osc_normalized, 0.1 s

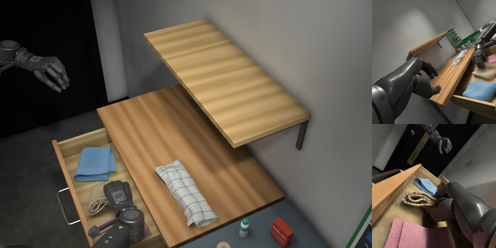R 488 -81 709, 2 56 -83, 4 83 56, 7, tips 20 32 126, 24 54 127, 6 53 125, -10 43 56, -22 42 51. L 459 276 920, 43 -52 -74, -48 56 -67, 26, tips 15 -26 124, 24 -67 125, 6 -67 125, -10 -40 66, -22 -39 59. Base. Camera 348 -911 1771, 32 66 -68, 89 -45 -1

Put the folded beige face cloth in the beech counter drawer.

[0.001, 0.012, -0.003, 0.000, 0.000, 0.000, 0.99, 0.000, 0.000, 0.000, 0.000, 0.000, 0.000, 0.000, 0.000, 0.000, 0.000, 0.000, 0.000, 0.000, 0.000, 0.000, 0.000, 0.000, 0.000, 0.000, 0.000, 0.000, 0.46, 0.000, 0.000, 0.000, 0.000, 0.000, 0.000, 0.000, 0.000, 0.000, 0.000, 0.000, 0.000, 0.000, 0.000, 0.000, 0.000, 0.000, 0.000]
